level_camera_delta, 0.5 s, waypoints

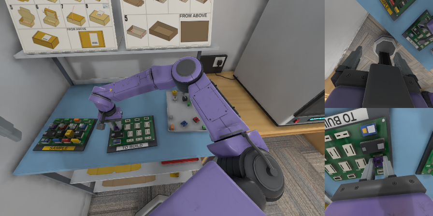R -238 535 354, 0 100 0, -99 0 -15, 26. L -397 261 119, 0 100 0, 82 0 58, 94. Base. Head -35 48. Camera 570, 0 74 67, 100 0 0

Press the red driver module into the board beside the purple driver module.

R501484500500500500508 L500500500 B500500500
